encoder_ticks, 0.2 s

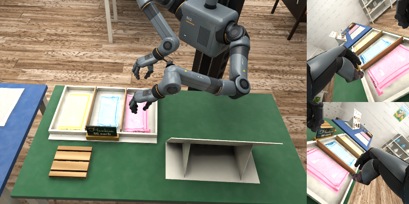R joints 118 41 -107 120 76 -88 139, 528 -21 977, 12 -9 -99, 78 -61 15, 23, tips 16 27 123, 25 66 124, 6 66 124, -14 67 121. L joints 52 48 -33 94 73 -67 -6, 676 128 975, 9 -9 -99, -66 74 -13, 22, tips 17 -28 123, 25 -66 124, 6 -66 125, -14 -66 121. Torso joints 591. Base. Camera 1172 669 1825, -49 -46 -74, -71 70 4
3391,2509,832,3418,2913,1042,3633,23,16,27,123,25,66,124,6,66,124,-14,67,121,2638,2591,1673,3116,2880,1291,1984,22,17,-28,123,25,-66,124,6,-66,125,-14,-66,121,591,0,0,2048

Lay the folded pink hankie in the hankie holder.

3394,2512,836,3419,2918,1039,3629,23,17,27,123,25,66,124,6,66,124,-14,67,121,2641,2592,1674,3116,2882,1288,1985,22,17,-27,124,25,-65,125,6,-65,125,-14,-66,121,591,0,0,2048
